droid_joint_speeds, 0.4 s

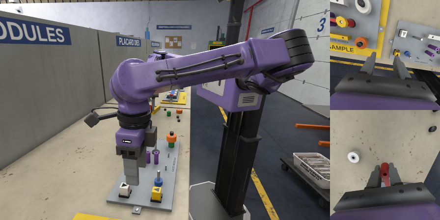R joints 104 44 73 116 -55 -97 20, 433 -132 980, 0 -2 -100, -98 19 0, 25. L joints 123 48 43 70 90 93 -44, 588 418 1032, 1 0 -100, -44 -90 0, 50. Torso joints 785. Base. Camera 625 744 1307, -29 -89 -35, -95 30 2

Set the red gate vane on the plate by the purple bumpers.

[-0.05, -0.95, 0.06, -0.68, 0.14, 0.07, 0.51, 1.00, 0.03, 0.07, -0.03, 0.01, -0.02, 0.01, -0.06, 0.47, 0.002, 0.000, 0.000, 0.000]
